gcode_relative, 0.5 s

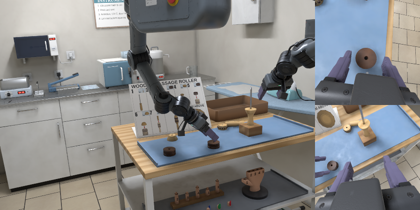R 383 -132 253, 47 53 -71, 75 -67 0, 68. L 260 78 69, 61 -28 -74, -41 -91 0, 69. Base. Camera -745 -661 536, 66 71 -25, 72 -69 -6

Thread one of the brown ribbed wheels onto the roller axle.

T2 G91 G1 X13.6 Y-4.5 Z-35.3 A0.0 B0.0 C0.0 S65.5
